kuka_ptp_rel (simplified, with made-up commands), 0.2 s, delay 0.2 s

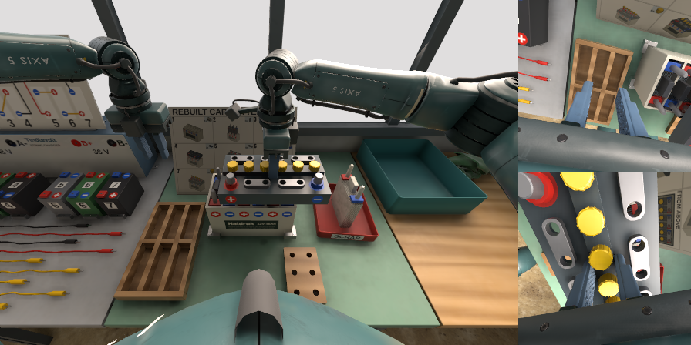R joints 95 18 -88 89 -85 94 -19, 465 -33 245, 0 -1 -100, 100 0 0, 26. L joints 121 42 -125 90 -67 77 39, 506 252 256, 0 0 -100, 0 -100 0, 31. Torso joints 432. Base. Head 0 43. Camera 113 0 565, 73 0 -69, 0 -100 0

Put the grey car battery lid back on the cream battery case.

R: PTP_REL {A1 -1.58, A2 -2.58, A3 -0.90, A4 -3.47, A5 -1.33, A6 -1.45, A7 -1.00}
R: GRIP(0.0)
L: PTP_REL {A1 -0.10, A2 -0.07, A3 -0.04, A4 0.08, A5 -0.09, A6 -0.15, A7 0.13}
SET_torso({t1 1.4})
